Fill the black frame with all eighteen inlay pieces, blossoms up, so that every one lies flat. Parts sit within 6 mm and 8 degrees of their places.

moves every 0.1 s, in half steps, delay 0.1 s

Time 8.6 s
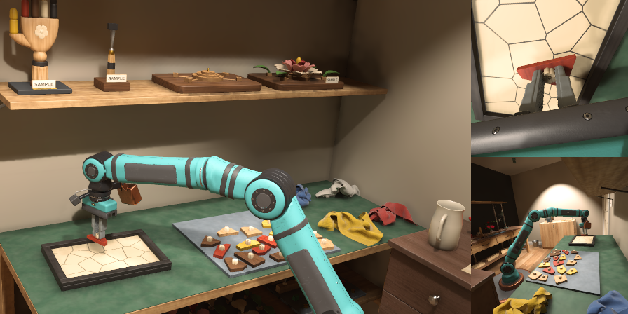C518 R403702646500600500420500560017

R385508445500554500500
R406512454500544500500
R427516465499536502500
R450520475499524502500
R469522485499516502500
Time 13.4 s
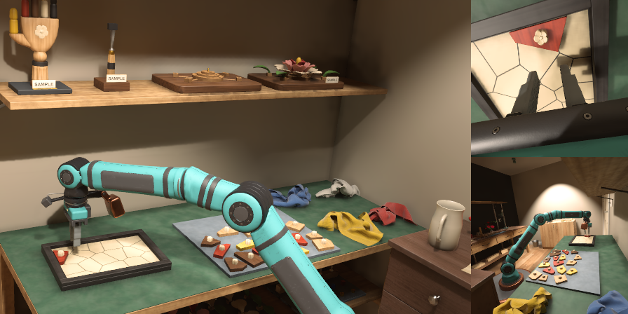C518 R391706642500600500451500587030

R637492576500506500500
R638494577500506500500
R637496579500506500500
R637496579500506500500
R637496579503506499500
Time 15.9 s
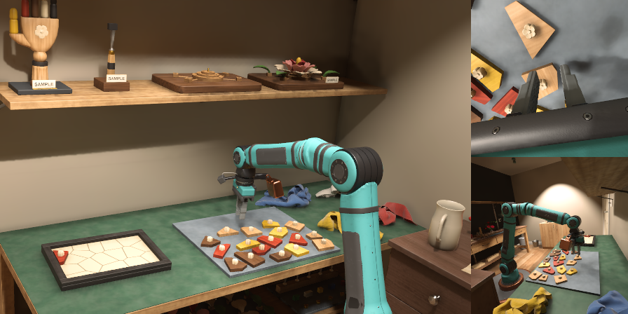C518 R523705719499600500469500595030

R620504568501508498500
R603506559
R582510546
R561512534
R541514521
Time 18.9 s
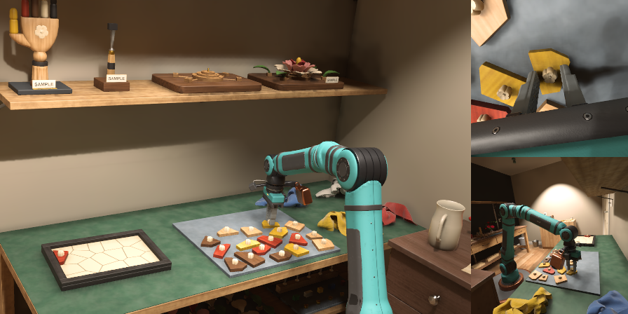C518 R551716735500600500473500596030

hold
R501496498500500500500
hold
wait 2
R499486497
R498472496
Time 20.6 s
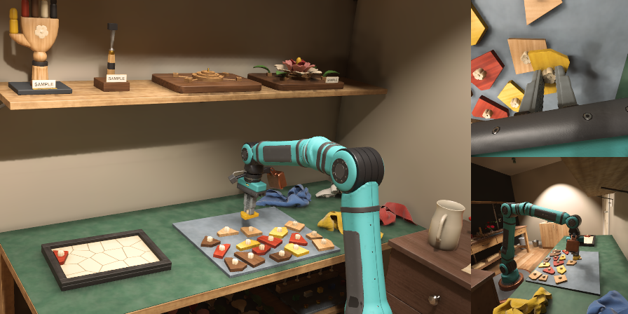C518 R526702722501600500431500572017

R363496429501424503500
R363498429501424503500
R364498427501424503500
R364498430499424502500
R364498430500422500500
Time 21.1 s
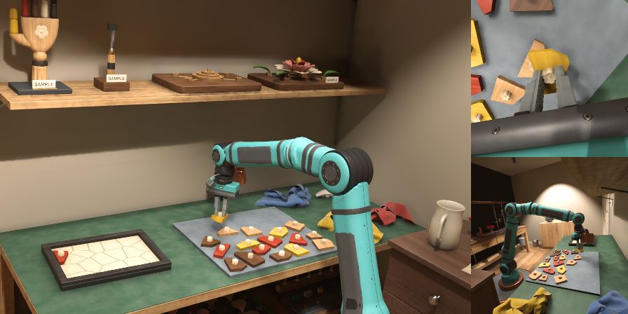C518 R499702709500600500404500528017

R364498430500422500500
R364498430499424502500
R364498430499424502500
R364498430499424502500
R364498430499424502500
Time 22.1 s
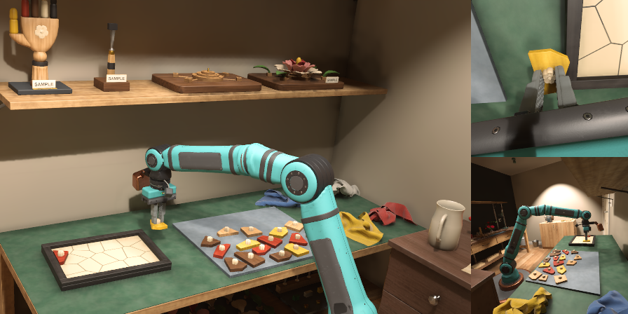C518 R445702682501600500428501431017

R366498431499424502500
R366496431499424502500
R366498431499424502500
R366498431499424502500
R366498431499424502500
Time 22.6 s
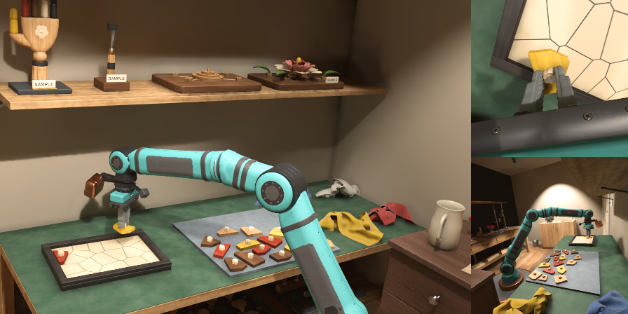C518 R418702669500600500472500404017

R367498429499422502500
R369500430500424500500
R377506436500428500500
R390510441500436500500
R412516453499448502500
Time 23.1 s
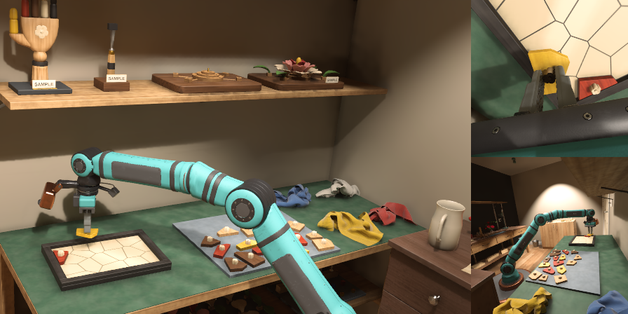C518 R392703655501600500524500403017

R429518462499460502500
R452520474499472502500
R470524483500482500500
R485522490500490500500
R494520494
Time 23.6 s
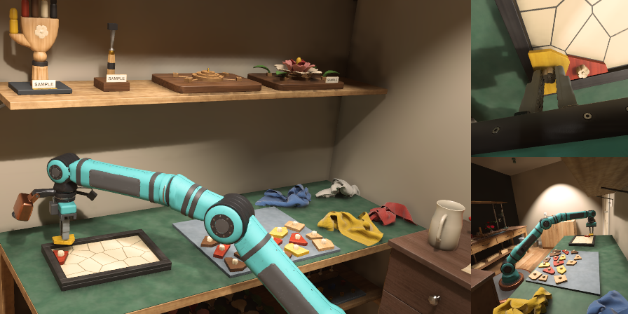C518 R378707648500600500550500413017

R499512497
hold
hold
hold
hold
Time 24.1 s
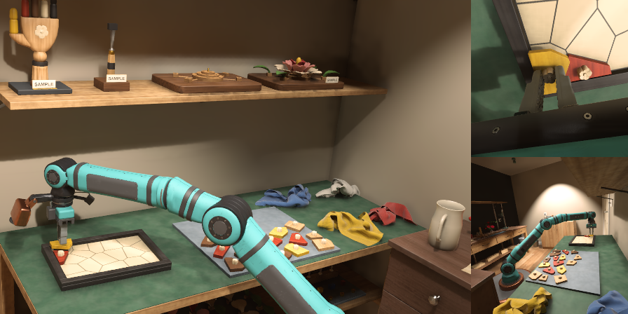C518 R377710648500600500551500414017

hold
R504496500
R506496502
hold
R505494503
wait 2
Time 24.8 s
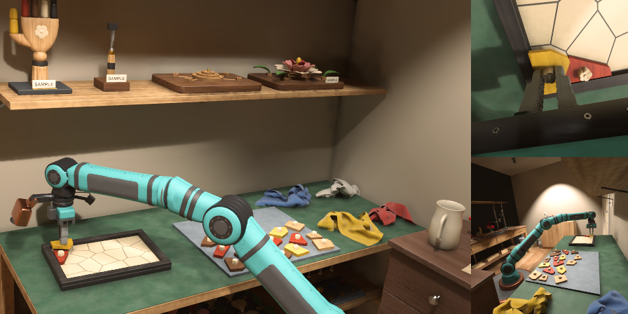C518 R377710648500600500551500414017

R503496499
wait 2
R504498498
R504502498
R502508497
R501514498
R501516498
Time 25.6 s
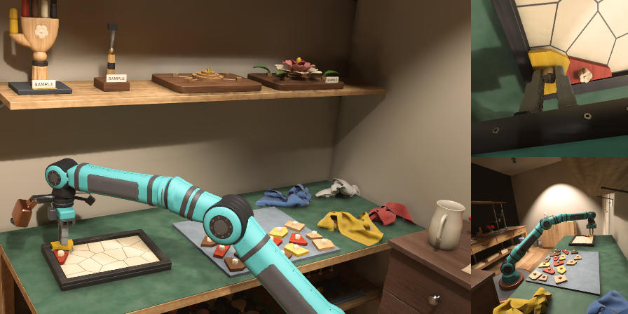C518 R377711648500600500551500414017

R502514501
R503510499
R503506499
R503504499
hold
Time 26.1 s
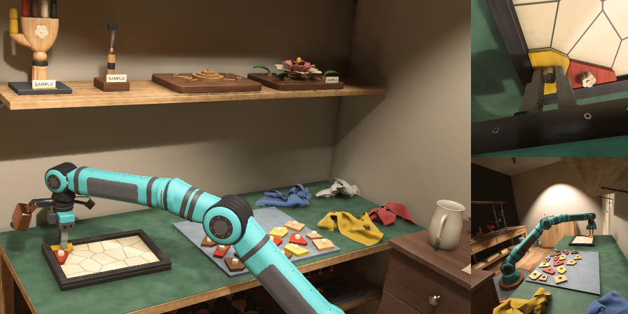C518 R377714648500600500551500414017

hold
hold
hold
R503498499500500500513
hold
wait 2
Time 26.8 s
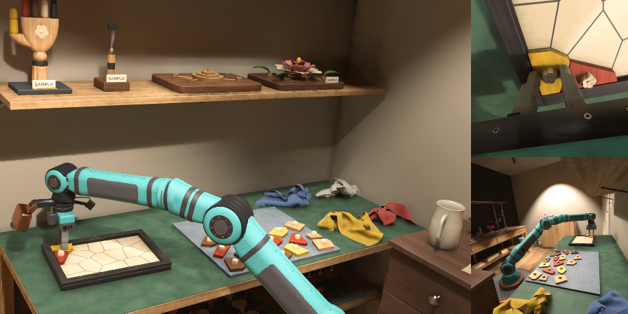C518 R377714648500600500551500414030

R503488499
R503478499
R508466503
R517460506500502500500
R536460514500504500500
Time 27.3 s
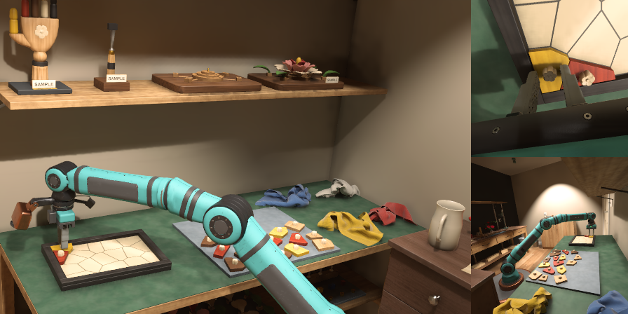C518 R377712648500600500551500414030

R560464524500508500500
R586470536500512500500
R610474547500514500500
R627480553500516500500
R636486559500518500500
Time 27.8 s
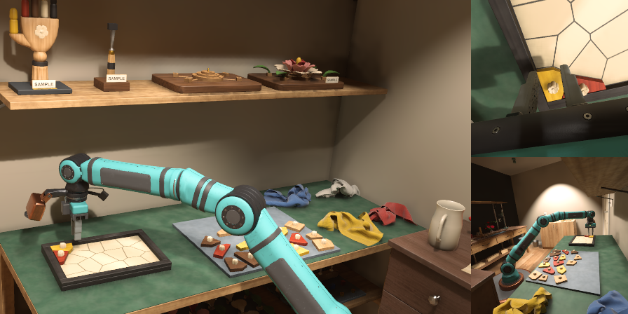C518 R389706653500600500547500412030

R640490559500518500500
R642494560500518500500
R642496560500518500500
R641496557500518500500
R640496559500518500500
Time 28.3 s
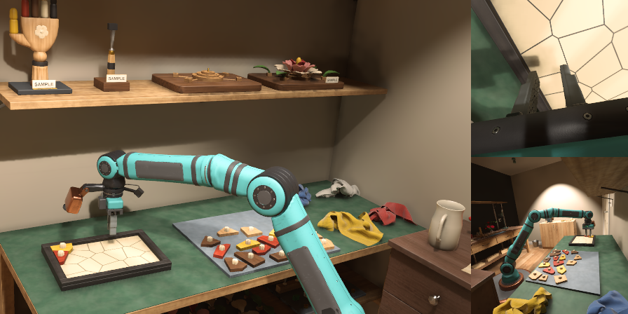C518 R416705665500600499536499407030

R640496559500518500500
R640496559500518500500
R642496560503518499500
R642496560501518498500
R642498560501518498500
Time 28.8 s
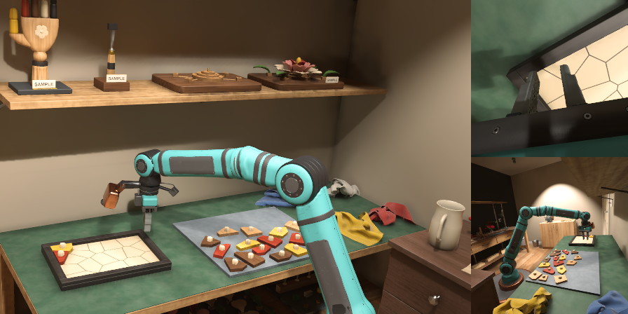C518 R443705676500600499524499403030

R640498559500518500500
R640496559500520500500
R640496559500520500500
R640496559501518498500
R640498559501518498500
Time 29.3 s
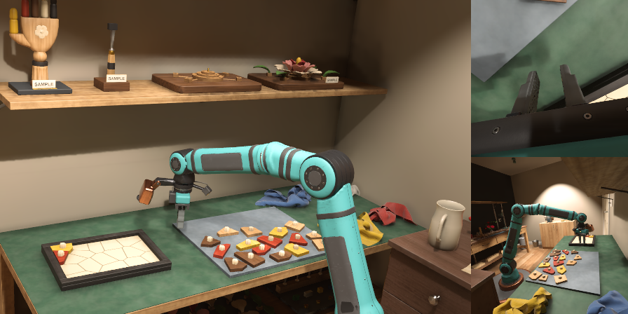C518 R470705688500600499511499401030

R640498559501518498500
R642498560500518500500
R639496561500518500500
R639498561500518500500
R640498559501518498500
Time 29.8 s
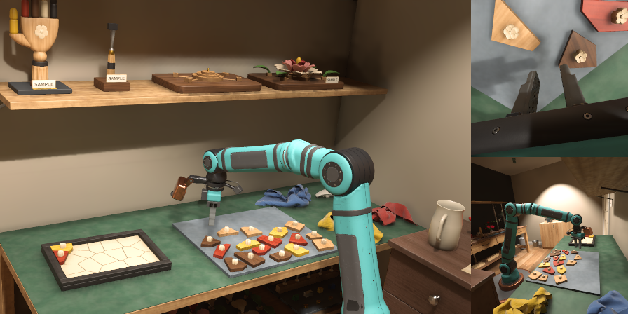C518 R497705700500600499499499400030

R635502556501518498500
R626502552501516498500
R608506546501514498500
R588510537501512498500
R565514528501510498500
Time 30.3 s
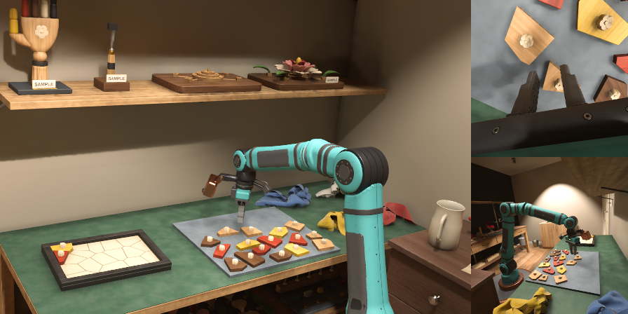C518 R523706711500600499487499401030

R544514516
R527516510
R514518504
R506516502
hold
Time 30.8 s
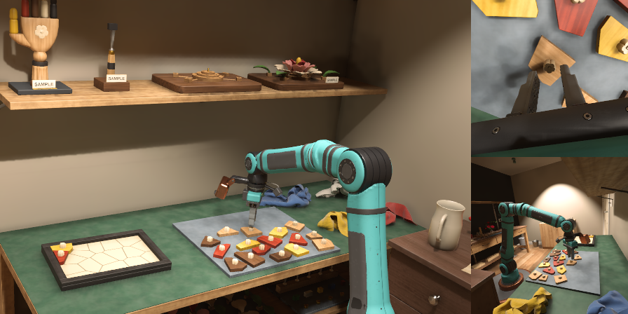C518 R532709715500600500483500401030

hold
hold
R499498497
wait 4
R499498497
R498498496
hold
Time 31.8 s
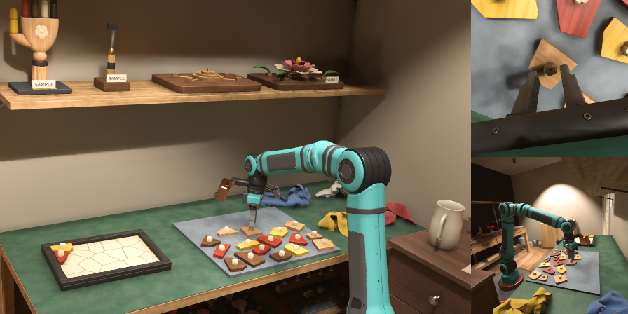C518 R532711715500600500483500401030

R499498497
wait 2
R501508498
R499518497
R499524497
R499524497
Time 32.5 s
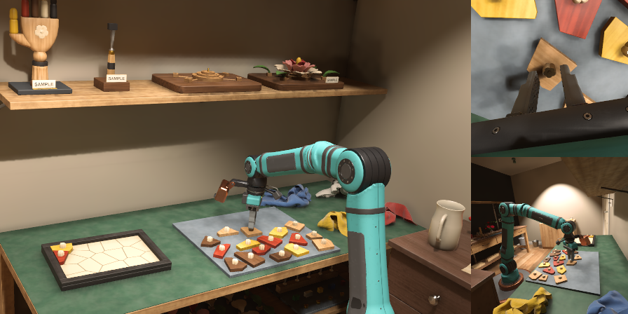C518 R532712715500600500483500401030

R501518498
R501510498
R501504498
hold
R501498498500500500470
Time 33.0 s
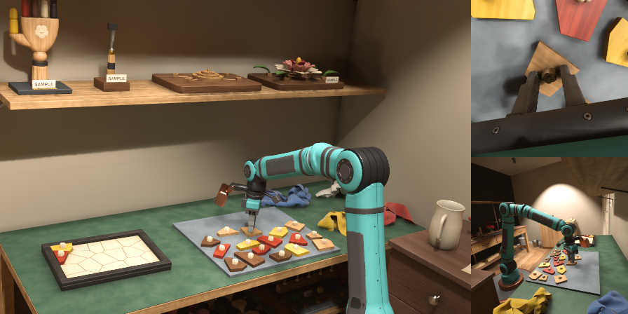C518 R532716715500600500483500401030

hold
hold
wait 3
R498486499
R497474498
R491456492
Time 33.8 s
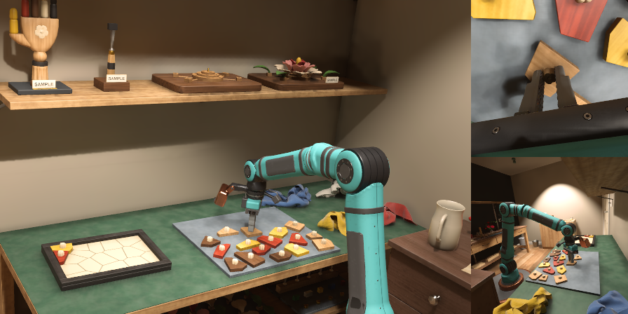C518 R532716715500600500483500401017

R480446483
R458442469
R435446453500498500500
R411456438
R391468425
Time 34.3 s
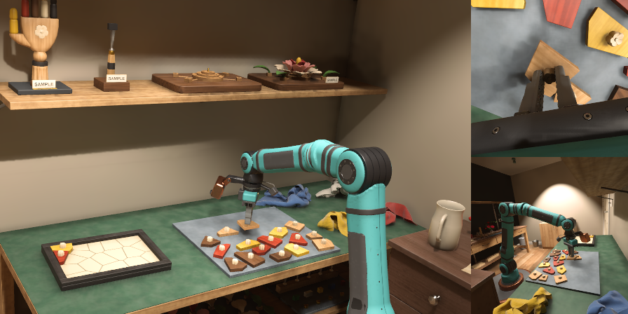C518 R526706711500600500483500401017

R382478417
R377486414499498502500
R377490414
R375494413501498503500
R375496413501498503500
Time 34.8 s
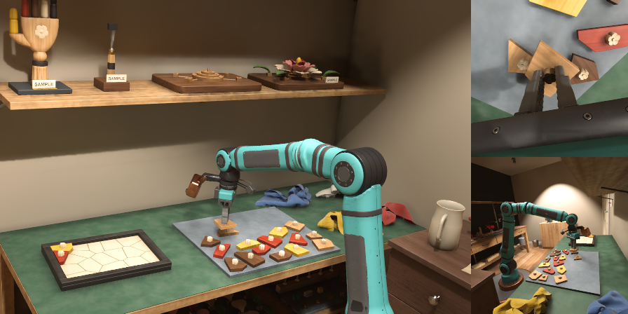C518 R504702696501600500484500401017

R375498413
R375498413499498502500
R377500414
R377498414500498500500
R378498412500498500500
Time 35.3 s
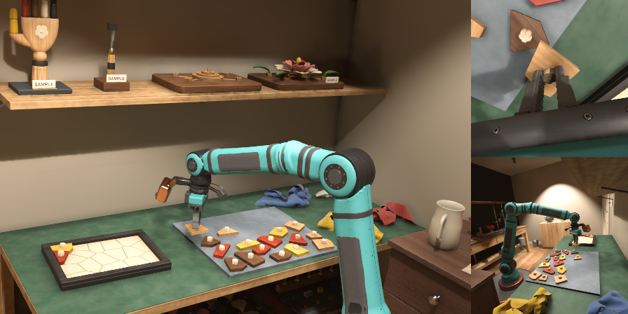C518 R479702680500600500486500401017

R377498414499496502500
R377498414
R377496414
R377498414499498502500
R377496414
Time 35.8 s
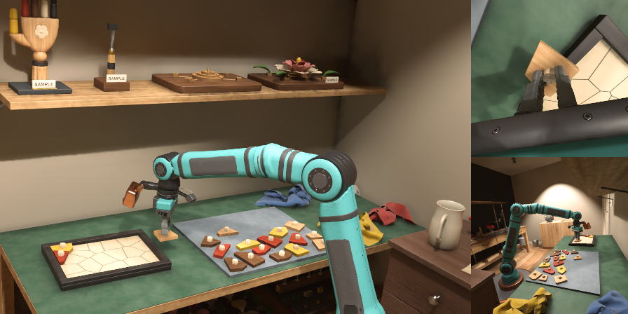C518 R455702663500600500487500401017

R377498414500498500500
R377496414
R377498414500498500500
R377496414499496502500
R380498413499494502500
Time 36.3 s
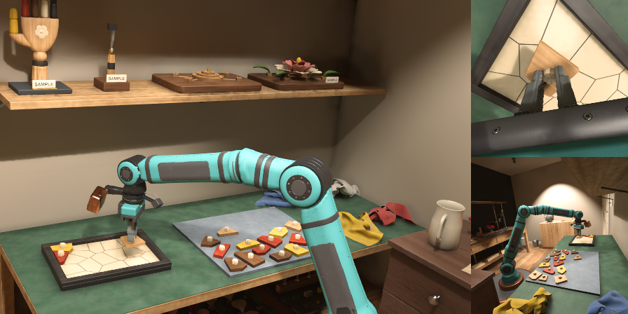C518 R430702646501600500489500401017

R380500413
R380502413
R387506420
R398510430
R416514442
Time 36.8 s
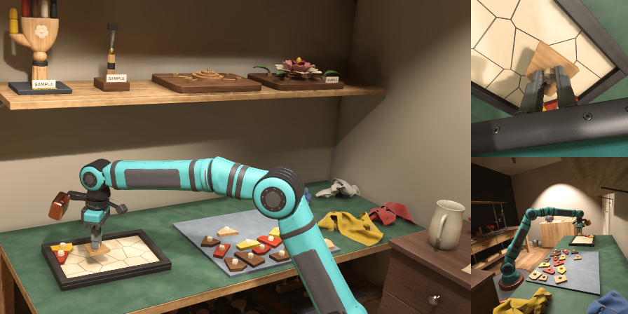C518 R406703630500600500491500400017

R437516455
R457520467
R472524480
R486522489
R494520494
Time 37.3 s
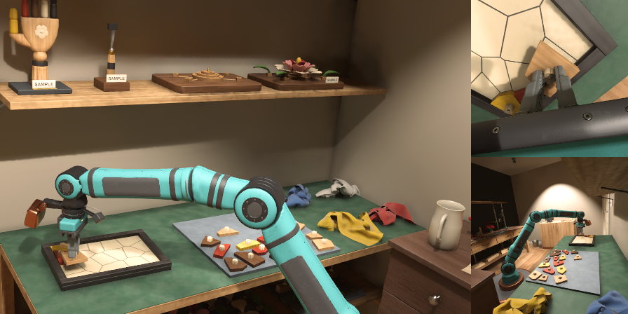C518 R393707621500600500491500400017

R499514497
hold
hold
hold
hold
